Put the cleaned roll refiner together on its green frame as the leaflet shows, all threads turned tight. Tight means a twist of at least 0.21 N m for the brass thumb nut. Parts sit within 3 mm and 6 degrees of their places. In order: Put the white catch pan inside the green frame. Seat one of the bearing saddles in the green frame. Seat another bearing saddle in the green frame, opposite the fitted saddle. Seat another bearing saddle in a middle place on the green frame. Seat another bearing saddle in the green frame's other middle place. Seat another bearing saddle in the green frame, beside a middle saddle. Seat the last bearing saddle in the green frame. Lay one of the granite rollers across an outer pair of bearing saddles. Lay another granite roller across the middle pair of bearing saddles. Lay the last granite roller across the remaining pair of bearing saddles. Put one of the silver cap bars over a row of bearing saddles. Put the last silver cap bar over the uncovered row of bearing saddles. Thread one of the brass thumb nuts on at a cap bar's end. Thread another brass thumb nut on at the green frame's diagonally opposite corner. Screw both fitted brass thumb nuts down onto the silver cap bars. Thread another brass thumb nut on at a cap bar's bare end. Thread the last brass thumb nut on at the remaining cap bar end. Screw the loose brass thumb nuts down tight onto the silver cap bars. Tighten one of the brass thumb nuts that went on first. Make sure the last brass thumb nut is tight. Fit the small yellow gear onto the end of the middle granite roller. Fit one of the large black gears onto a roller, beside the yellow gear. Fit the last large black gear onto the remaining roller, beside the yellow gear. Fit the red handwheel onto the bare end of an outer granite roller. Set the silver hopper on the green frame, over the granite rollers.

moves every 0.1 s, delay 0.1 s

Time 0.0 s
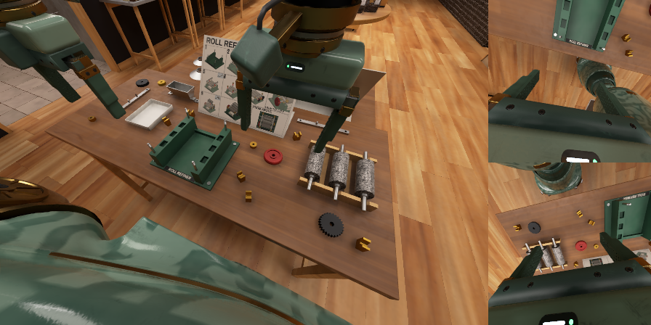C555 R518550297500600501408500540110e584499269 L433549317500600501592500461110e389485260

hold
R508499499500501500500
R519498499501503501500
R532497499502506501500 L501499499
R543496499502508501500
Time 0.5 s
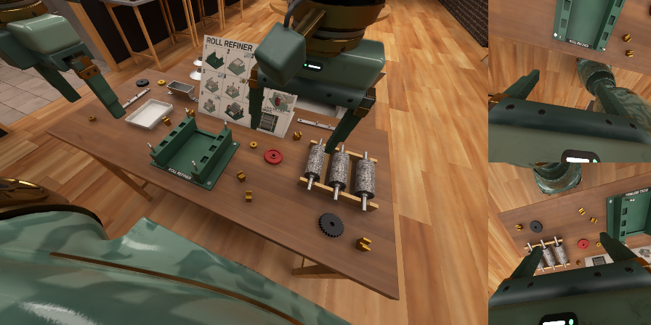C555 R523549297499600502410498543110e588499267 L433549317500600500592500461110e389485260

R549496499503510502500
R551497499504512502500
R552497499504514501500
R552497499504514501500
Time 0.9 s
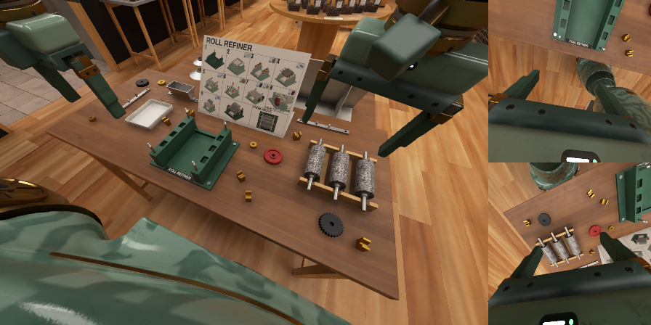C555 R548548297497600508420492559110e609502253 L433549317500600500592500461110e389485260

R552498500504515501500
R553499500505515500500
R554500500505515500500
R553499499505516500500
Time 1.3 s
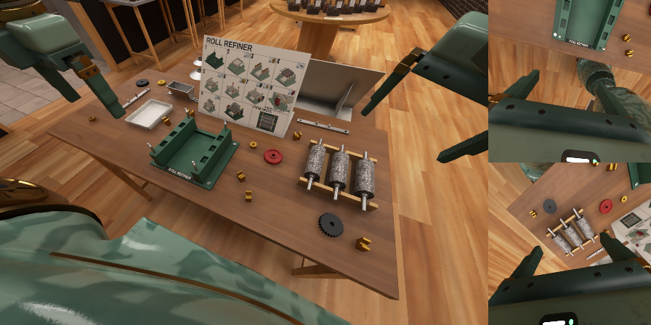C555 R571547297497599516435486575110e622506237 L433549317500600500592500461110e389485260

R553499499505516500500
R553499500505516499500
R554499500505515499500
R554499500505515499500
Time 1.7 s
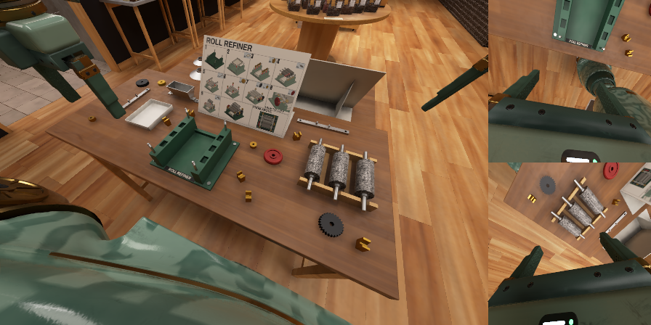C555 R591547297501597523452480586110e628510227 L433549317500600500592500461110e389485260

R554499500505514498500
R554499500505513498500
R553499500504513498500
R552499500504512498500
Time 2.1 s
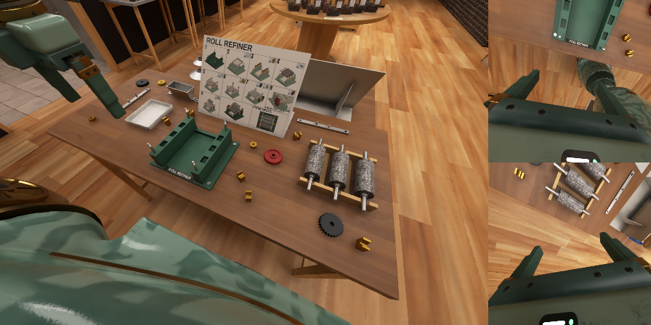C555 R615547297507595529471474592110e632515216 L433549317500600500592500461110e389485260

R545499500503509498500
R536499499502506498500
R523499499501504499500
hold
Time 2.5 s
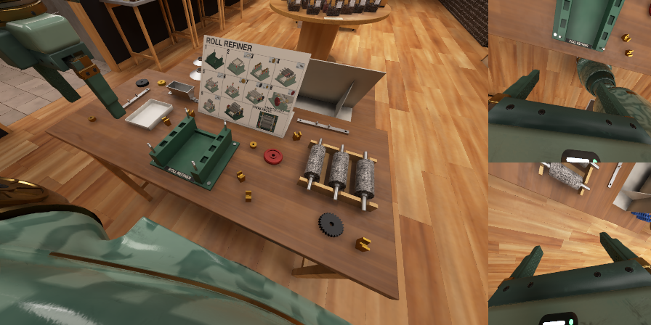C555 R633547296513594531481471594110e633518211 L433549317500600501592500461110e389485260

hold
hold
R500499500
B500501500
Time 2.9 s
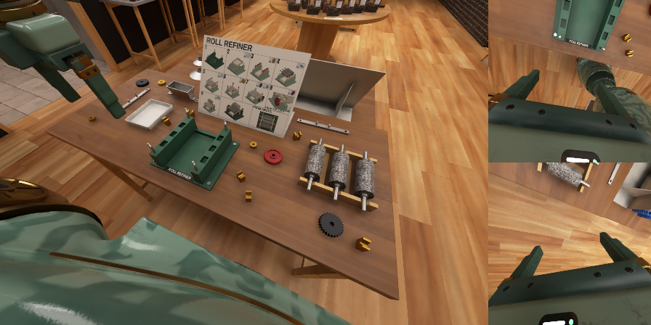C555 R634547296513594531482471594110e633518211 L433549317500600500592500461110e389485260

R500500500 B499506500
B498515499
B497525498
B495534497
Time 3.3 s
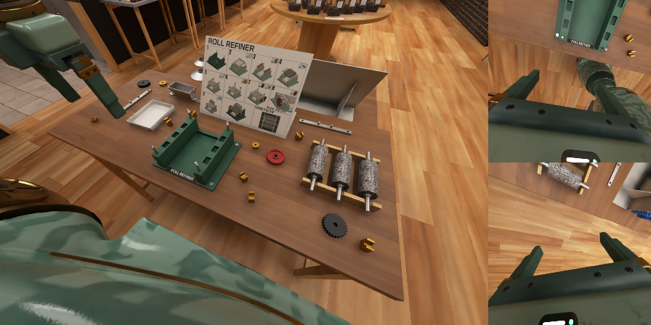C555 R634547296513594531482471594110e634518211 L433549317499600501592501461110e390485259

B494541497
B494545497
B494547497
B494548497
